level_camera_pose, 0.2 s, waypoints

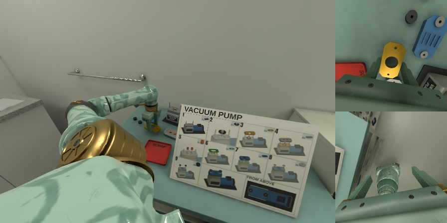R 399 331 -91, 0 100 0, 39 0 -92, 110. L -85 468 556, 0 100 1, 50 -1 87, 52. Base. Head 67 33. Camera 1355, 0 55 84, 100 0 0
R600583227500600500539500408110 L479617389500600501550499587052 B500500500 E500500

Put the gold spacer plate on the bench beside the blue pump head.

L478621389500600501550499587044
